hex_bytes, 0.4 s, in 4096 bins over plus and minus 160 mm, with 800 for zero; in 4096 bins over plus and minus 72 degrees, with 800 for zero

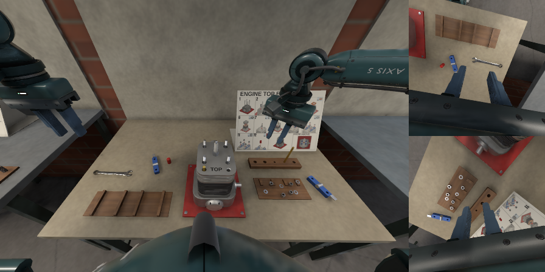R 226 289 326, 0 100 0, -75 0 66, 23. L -333 213 263, 1 100 -1, -100 1 3, 40. Base. Head 0 41. Camera 528, 0 66 75, 100 0 0

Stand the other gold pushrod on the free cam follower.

3F96339E6803801976CB6800800800800800800A2C800800800800800
